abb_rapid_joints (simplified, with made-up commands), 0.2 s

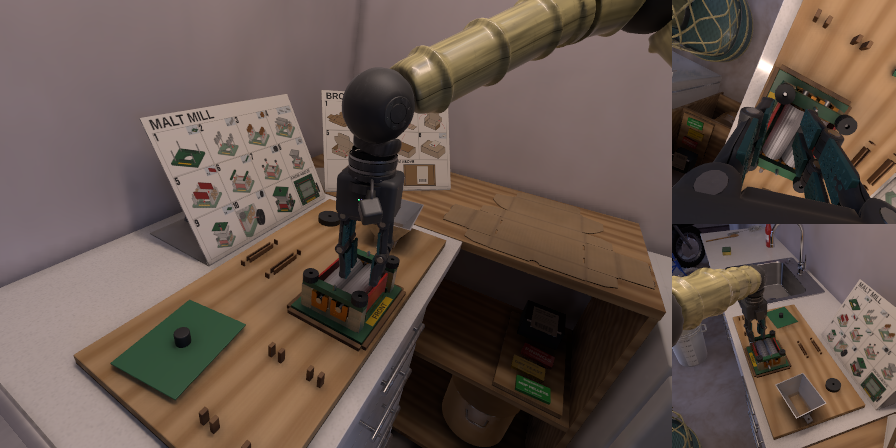R joints 131 32 50 109 -58 -70 139, 679 -104 1045, -5 -1 -100, 99 15 -5, 34. Torso joints 610. Base. Camera 519 312 1363, 40 -77 -50, -86 -50 9
MoveAbsJ [131.2,31.6,50.4,108.6,-57.5,-69.6,139.3], v10, fine, tool0;
g_MoveTo 33.8;
Set_torso [610.5];
Set_base [0.0,0.0,0.0];

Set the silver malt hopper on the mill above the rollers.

MoveAbsJ [129.9,34.1,49.5,103.7,-55.0,-75.4,132.9], v300, fine, tool0;
Set_base [0.1,0.0,0.0];
